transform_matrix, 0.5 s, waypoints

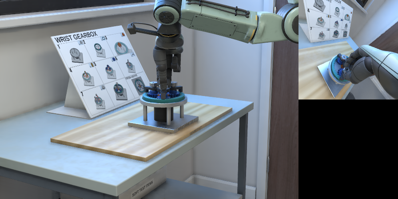R 455 150 146, 2 -1 -100, 55 -83 2, 16, tips 18 38 148, 31 74 150, 8 73 149, -13 52 68. Camera -421 1288 451, 62 -75 -24, -78 -63 -2
matrix: 0.834 0.551 0.021 0.455 0.551 -0.834 -0.009 0.150 0.013 0.019 -1.000 0.146; gripper: 0.016; thumb: 0.018 0.038 0.148; index: 0.031 0.074 0.150; middle: 0.008 0.073 0.149; ring: -0.013 0.052 0.068

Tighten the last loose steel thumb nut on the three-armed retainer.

matrix: 0.911 0.412 0.011 0.456 0.412 -0.911 -0.018 0.150 0.002 0.021 -1.000 0.147; gripper: 0.002; thumb: 0.023 0.056 0.143; index: 0.029 0.064 0.147; middle: 0.007 0.067 0.147; ring: -0.013 0.050 0.068
